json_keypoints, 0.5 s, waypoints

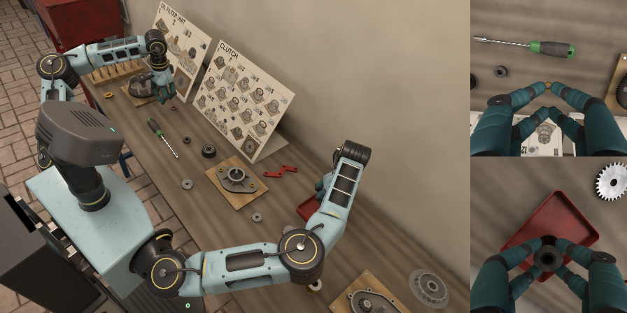R 563 -382 77, 1 0 -100, -54 84 0, 15, tips 19 -15 130, 19 16 130, -19 14 130, -19 -15 130. L 489 301 141, 0 0 -100, 10 99 0, 4, tips 18 9 131, 19 -11 131, -19 -5 130, -19 5 130. Base. Camera -21 -451 850, 51 40 -76, 66 -75 5
{"right": {"points": [562.2, -382.1, 197.2, 572.5, -396.8, 77.2, 553.3, -367.2, 77.1], "thumb": [19.5, -15.5, 130.3], "index": [18.6, 16.1, 130.4], "middle": [-18.6, 13.8, 129.7], "ring": [-18.6, -15.1, 130.0]}, "left": {"points": [488.4, 300.9, 261.0, 489.7, 313.4, 141.1, 487.3, 289.5, 140.9], "thumb": [18.4, 9.4, 130.9], "index": [18.6, -10.8, 130.6], "middle": [-18.6, -5.2, 129.8], "ring": [-18.6, 5.2, 130.0]}, "base": [0.0, 0.0, 0.000]}

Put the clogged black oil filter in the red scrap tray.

{"right": {"points": [558.9, -381.1, 164.3, 564.9, -389.3, 44.3, 553.9, -372.3, 44.3], "thumb": [18.4, -9.9, 127.6], "index": [19.6, 2.5, 124.8], "middle": [-16.6, 6.2, 126.8], "ring": [-17.6, -3.6, 125.5]}, "left": {"points": [488.3, 300.9, 261.2, 489.5, 311.5, 141.3, 487.4, 291.1, 141.2], "thumb": [18.4, -4.8, 124.5], "index": [18.6, 11.6, 119.3], "middle": [-18.6, 13.3, 118.5], "ring": [-18.6, -14.3, 118.5]}, "base": [0.2, 0.1, 0.000]}
